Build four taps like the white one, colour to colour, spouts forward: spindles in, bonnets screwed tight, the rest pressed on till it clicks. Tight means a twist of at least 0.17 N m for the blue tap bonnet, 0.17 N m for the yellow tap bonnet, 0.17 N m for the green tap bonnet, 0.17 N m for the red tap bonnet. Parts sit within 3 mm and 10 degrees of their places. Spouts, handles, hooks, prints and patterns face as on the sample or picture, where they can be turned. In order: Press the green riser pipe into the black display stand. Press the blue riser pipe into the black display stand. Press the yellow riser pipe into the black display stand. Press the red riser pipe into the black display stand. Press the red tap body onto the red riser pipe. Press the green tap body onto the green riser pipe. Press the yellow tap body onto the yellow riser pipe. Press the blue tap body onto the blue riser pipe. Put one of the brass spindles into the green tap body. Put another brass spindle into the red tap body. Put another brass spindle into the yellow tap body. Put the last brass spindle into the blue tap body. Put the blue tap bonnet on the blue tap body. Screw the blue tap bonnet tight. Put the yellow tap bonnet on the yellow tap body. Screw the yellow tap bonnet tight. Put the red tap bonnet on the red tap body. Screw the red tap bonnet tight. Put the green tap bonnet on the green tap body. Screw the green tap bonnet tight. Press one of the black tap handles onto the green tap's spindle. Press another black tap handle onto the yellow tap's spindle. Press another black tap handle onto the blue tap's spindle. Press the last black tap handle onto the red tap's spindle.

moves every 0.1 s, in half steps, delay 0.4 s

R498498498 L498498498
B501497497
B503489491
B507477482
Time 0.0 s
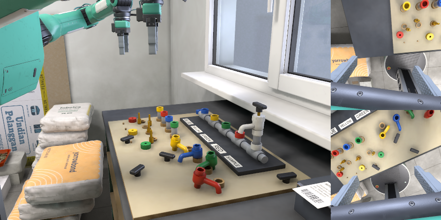C517 R489519461500600499500499400110e457474374 L453526555501600501499501400110e396486627

B510466472
B512457464
B514450458
B516444454
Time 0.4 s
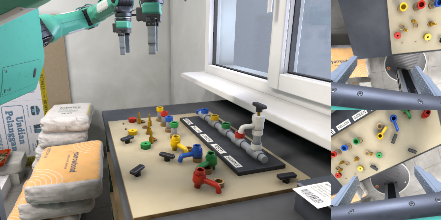C517 R489518457500600499498499400110e456474371 L455526551501600500498500400110e399486625

B516440451
B516438449
B516439449
B516441451
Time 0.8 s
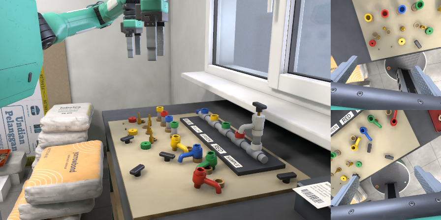C517 R492519419500600499486499401110e449474341 L469526516500600500486500401110e420485600

R496498502 B515446455
B513454461
B510463469
B508472477
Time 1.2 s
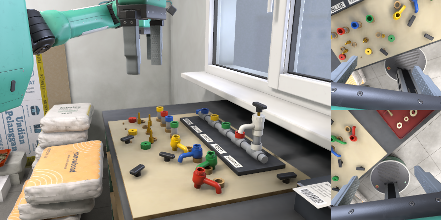C517 R489519370500600500471500404110e435474300 L481526470500600500471501404110e445486561

B505483486
B502494494
hold
hold
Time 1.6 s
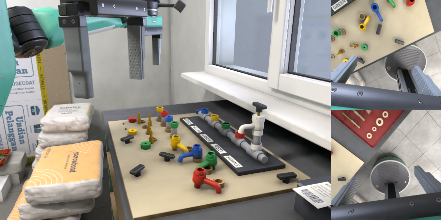C517 R481519335500600500461500408110e419474270 L485526436501600501460501408110e460486528

hold
hold
hold
hold
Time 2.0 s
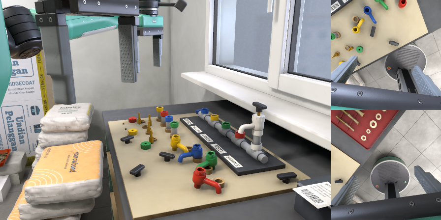C517 R480518331500600499459499409110e415474264 L485526432501600500459500409110e463486521

hold
L498498504
L503494514
L509494533500498500460
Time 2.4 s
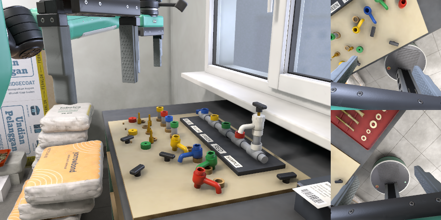C517 R480519331500600499459499409110e415474264 L485526431501600500459501409110e463486521

L516520562500494500460
L524552585500492500460
L525570595500492500465
L527576593500492500500
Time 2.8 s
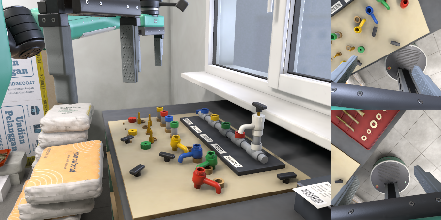C517 R480519331500600499459499409110e415474264 L486525434500600500459500409108e462486522

L525578591500492500500
L526580589502490498500
L525580591502490498500
L527578591500492500500e448526519
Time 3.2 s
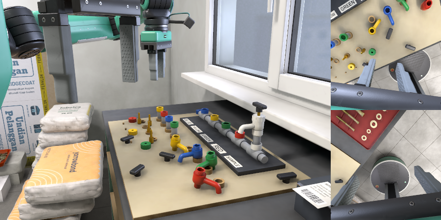C517 R480518331500600499459499409110e415474264 L492537452500600500464500407041e450497532

L526578587500492500500e460520514
L524576581500492498500e469516509
L518564564502494498500
L512548545
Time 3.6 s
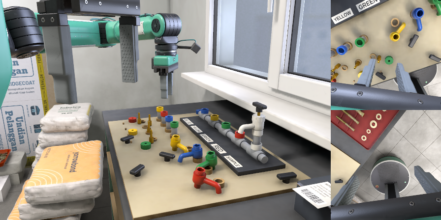C517 R480519331500600499459499409110e415474264 L499556473500600500471500404041e435505539

L506532525
L501518510
hold
L498500500500498500500
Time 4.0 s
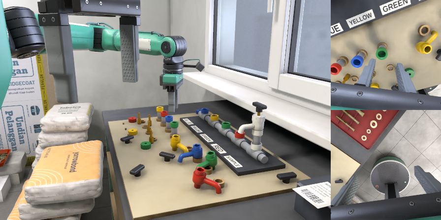C517 R480518331500600499459499409110e415474264 L504571489500600500476500403041e427509542

hold
hold
hold
hold
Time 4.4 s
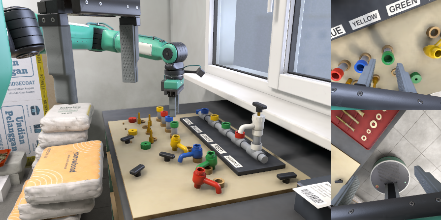C517 R480519331500600499459499409110e415474264 L505575491500600500476500403041e427509542

L496494498
L496494496
hold
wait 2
L496520496
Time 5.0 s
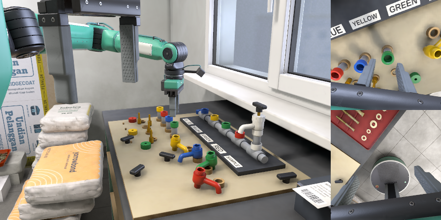C517 R480519331500600499459499409110e415474264 L505575491500600500476500403041e427509542

L497542494500502498500
L496548496
L496540500
L498524500
L498510500502498498460
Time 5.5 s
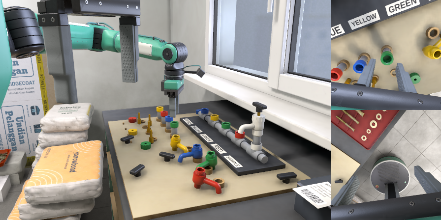C517 R480519331500600499459499409110e415474264 L504577491500600500476500403041e427508542

hold
L496498498500500500500
hold
L498492500
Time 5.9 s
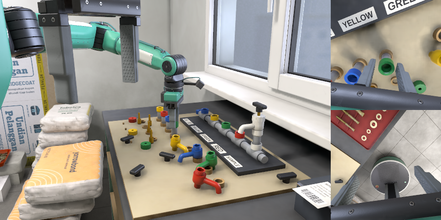C517 R480519331500600499459499409110e415474264 L504586490500600500475500403041e429507541

L500468500500498500500
L508440497500494500500
R496498498 L539424494500482500500
L573422491500470500500
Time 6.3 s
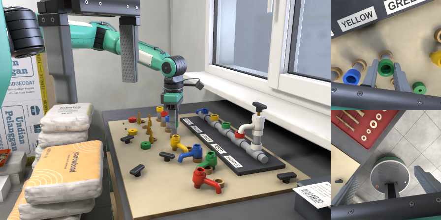C517 R480519331500600499459499409110e415474264 L504587490500600500476500403028e429507541

L602436486500462500500
L616456485500460500500
L616470485500462500500e600464443
L610478486502464498500e592462439
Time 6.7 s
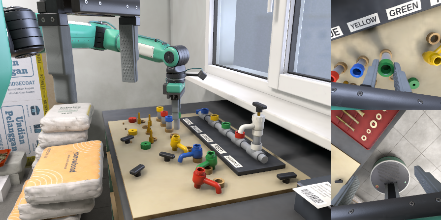C517 R480518331500600499459499409110e415474264 L508576490501600500483500401028e431507541

L593486491502472496500e578468443
L571494493500482496500
L541504496500490498500
L518508498
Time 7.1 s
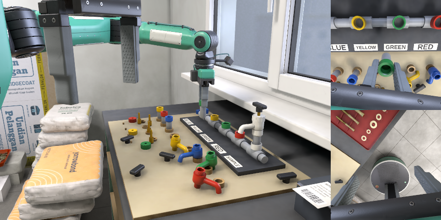C517 R480519331500600499459499409110e415474264 L533566487499600499512500401028e451500531

hold
hold
hold
hold
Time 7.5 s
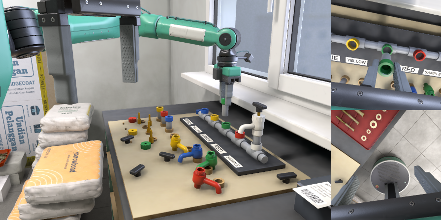C517 R480519331500600499459499409110e415474264 L549565485500600500527500404028e464495522

L496512500502500500500
L496524500
L496528498
L496528498
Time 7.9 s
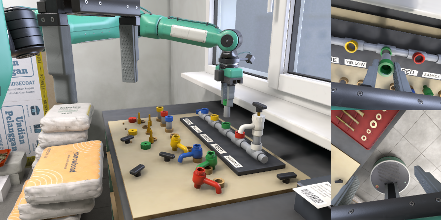C517 R480518331500600499459499409110e415474264 L550566485500600500527500404028e464495521

L496528500
L498530500
L498538500
L496544500
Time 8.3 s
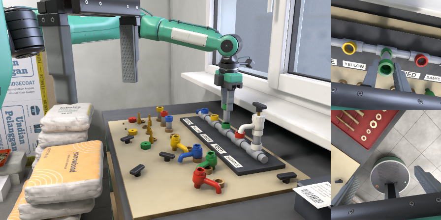C517 R480519331500600499459499409110e415474264 L550570484500600501527501404028e465496520

L496548502
L498548504500500504500
hold
hold
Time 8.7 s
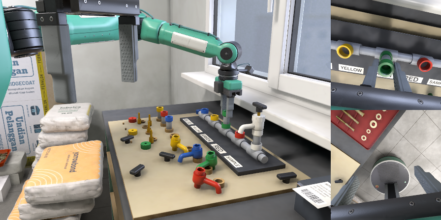C517 R480518331500600499459500409110e415474264 L550576484501600501527501404028e466497520

L496520502500500502500
L496502502500500500510
L498496500
hold
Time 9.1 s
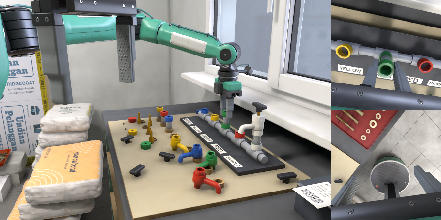C517 R479518331500600500459500409110e415474264 L550576484501600501528501404029e467498519

hold
L492488497e502490496
L494470499
L492452501
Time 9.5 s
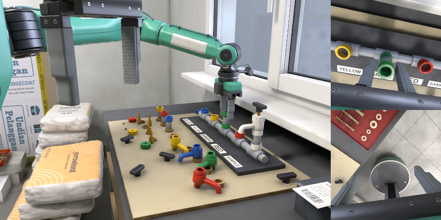C517 R481519331500600499459499409110e415474264 L550577484501600501528501404038e466498520

L465456513500500500503
L431468528
L406488541
L391506548498500502500
